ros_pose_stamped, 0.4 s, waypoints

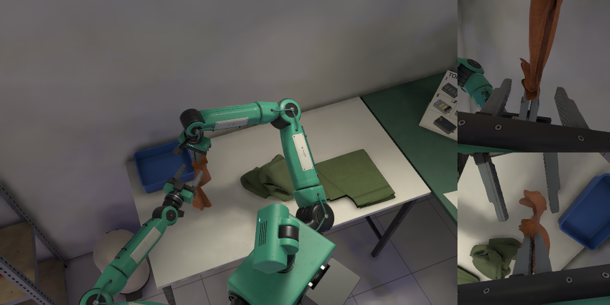R 546 -135 370, 0 0 -100, 96 27 0, 4. L 533 -91 342, 27 -96 2, 96 27 2, 64. Base. Camera -149 489 1650, 39 -45 -80, -77 -64 -1
right_pose: {position: {x: 0.5462, y: -0.1347, z: 0.3698}, orientation: {x: 0.606, y: 0.796, z: -0.001, w: 0.002}}
right_gripper: {position: 0.0044}
left_pose: {position: {x: 0.5332, y: -0.0906, z: 0.3415}, orientation: {x: 0.431, y: 0.553, z: -0.425, w: 0.572}}
left_gripper: {position: 0.0636}
base: {forward: 0.0000, left: 0.0000, turn_left: 0.000}

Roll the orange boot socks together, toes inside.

right_pose: {position: {x: 0.5465, y: -0.1350, z: 0.3697}, orientation: {x: 0.605, y: 0.796, z: -0.001, w: 0.002}}
right_gripper: {position: 0.0042}
left_pose: {position: {x: 0.5453, y: -0.1350, z: 0.3422}, orientation: {x: 0.431, y: 0.553, z: -0.425, w: 0.573}}
left_gripper: {position: 0.0546}
base: {forward: 0.0000, left: 0.0002, turn_left: 0.001}
